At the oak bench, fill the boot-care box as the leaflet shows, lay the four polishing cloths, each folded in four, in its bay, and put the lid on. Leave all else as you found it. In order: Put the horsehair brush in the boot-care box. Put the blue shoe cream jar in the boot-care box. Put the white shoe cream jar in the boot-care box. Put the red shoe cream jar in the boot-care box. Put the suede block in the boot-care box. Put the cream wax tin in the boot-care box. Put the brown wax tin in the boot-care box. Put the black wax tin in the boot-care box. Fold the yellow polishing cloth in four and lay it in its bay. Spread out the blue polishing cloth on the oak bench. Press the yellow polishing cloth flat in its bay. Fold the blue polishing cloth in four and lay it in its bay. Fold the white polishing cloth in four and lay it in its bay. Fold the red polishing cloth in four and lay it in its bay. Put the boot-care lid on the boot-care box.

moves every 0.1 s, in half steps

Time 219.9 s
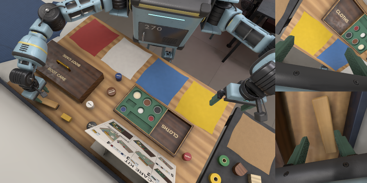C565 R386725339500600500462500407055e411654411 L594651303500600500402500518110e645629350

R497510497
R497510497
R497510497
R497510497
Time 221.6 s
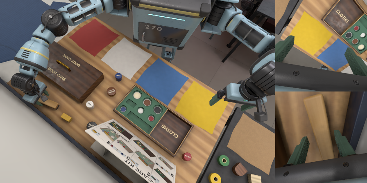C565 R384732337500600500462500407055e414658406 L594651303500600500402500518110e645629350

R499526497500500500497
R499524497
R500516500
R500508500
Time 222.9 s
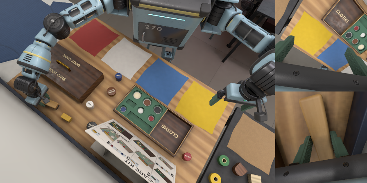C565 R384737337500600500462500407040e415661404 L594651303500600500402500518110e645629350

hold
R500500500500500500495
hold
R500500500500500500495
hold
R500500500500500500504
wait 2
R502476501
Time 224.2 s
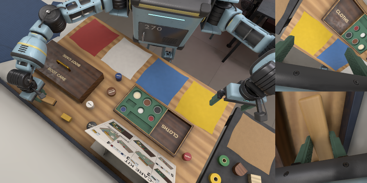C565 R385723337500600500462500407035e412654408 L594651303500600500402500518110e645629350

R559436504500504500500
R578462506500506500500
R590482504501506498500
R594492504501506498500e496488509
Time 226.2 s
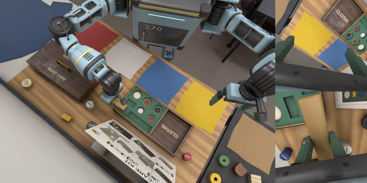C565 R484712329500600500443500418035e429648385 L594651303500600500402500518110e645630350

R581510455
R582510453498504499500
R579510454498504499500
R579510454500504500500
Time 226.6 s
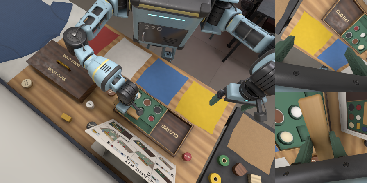C565 R500714319500600500441500419035e445650373 L594651303500600500402500518110e645630350

R578512456
R575526459498502499500
R564542464498502499500
R535548480
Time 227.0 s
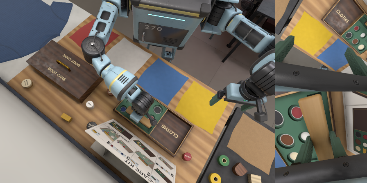C565 R516720310500600501439501420035e463655365 L594651303500600500402500518110e645630350

R509544495
R498526499
hold
R500500500
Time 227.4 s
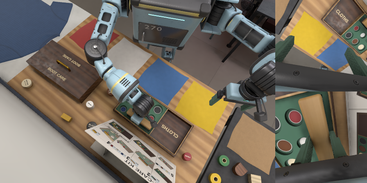C565 R517726309500600500439500420035e465658365 L594651303500600500402500518110e645630350

hold
hold
R500504500
R500508500
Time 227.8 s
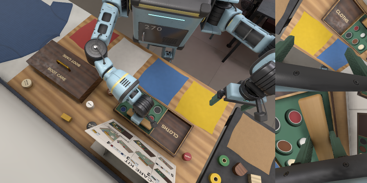C565 R517727309500600500439500420035e465658365 L594651303500600500402500518110e645630350

R500512500
R500512500
R500510500
R500510500
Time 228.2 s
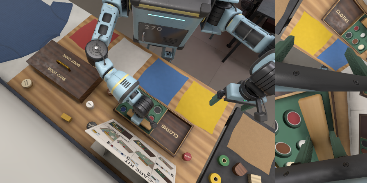C565 R517729309500600500439500420035e466660365 L594651303500600500402500518110e645630350

R500512500
R500512500
R501510498499502502500
R500512500
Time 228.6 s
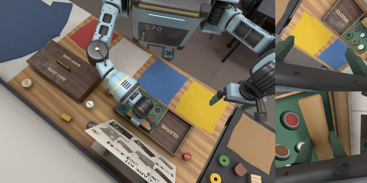C565 R517731309500600500439500421035e467661365 L594651303500600500402500518110e645630350

R500512500500500500500
R501510498
R501510498
R501512498
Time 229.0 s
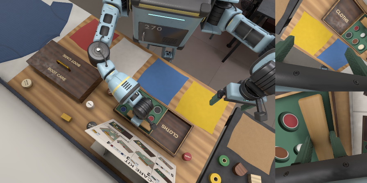C565 R517733309499600500439500421035e468662365 L594651303500600500402500518110e645630350

R500500500500500500500
hold
hold
hold
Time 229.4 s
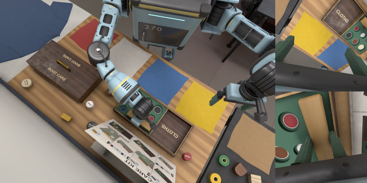C565 R517733309499600500439500421035e467662365 L594651303500600500402500518110e645630350

hold
hold
R500500500498500499512
hold
hold
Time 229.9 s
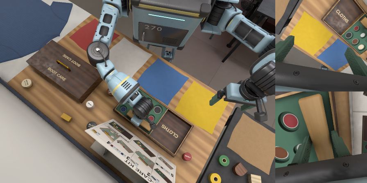C565 R517733309500600500439500421044e467662365 L594651303500600500402500518110e645630350

hold
hold
hold
R500476500
R499452502
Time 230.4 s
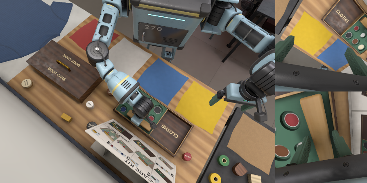C565 R517729309500600500439499421047e466661365 L594651303500600500402500518110e645630350

R494434515
R485434535502498501504
R474450554
R467474575501496498504
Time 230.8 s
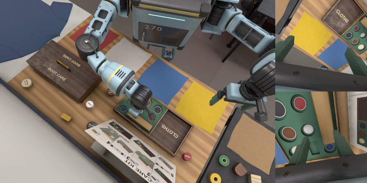C565 R514718316499600500439499420051e457653367 L594651303500600500402500518110e645630350

R463488584
R462490586500496500500
R463492584502496501500
R463494584503496499505
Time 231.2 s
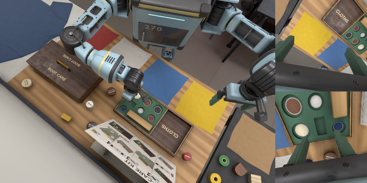C565 R506716335500600499442499419055e441652375 L594651303500600500402500518110e645630350

R465494585
R464494587502498501503e444490543
R463494584502496501500e448488545
R463494584503496499503e448492549
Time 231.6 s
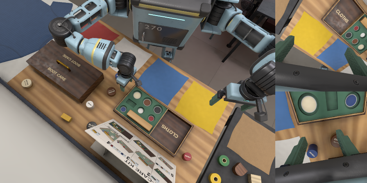C565 R498714356500600500444500417066e428650385 L594651303500600500402500518110e646629350

R463500584503496499500
R462508582
R465528576500498500500
R467542566
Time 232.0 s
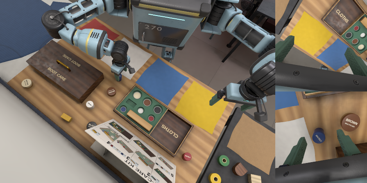C565 R490718373500600500446500416066e418651397 L594651303500600500402500518110e646629350

R474542550
R481534533
R491520516
hold
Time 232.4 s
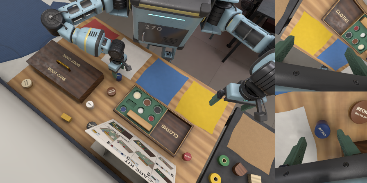C565 R486724379500600500446500416066e414656404 L594651303500600500402500518110e646630350

hold
hold
R498514499500500500495
R496528498
R498542499500500500495e503514497
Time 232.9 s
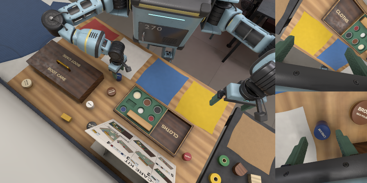C565 R486727379500600500446500416061e414657404 L594651303500600500402500518110e646629350

R498546499500500500494
R500542500
R500530500
R500514500
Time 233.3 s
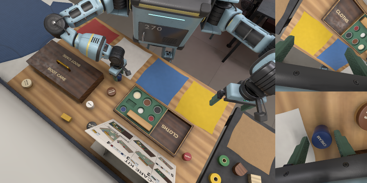C565 R486736379500600500446500416055e415661404 L594651303500600500402500518110e646629350

hold
hold
R500500500500500500496
hold
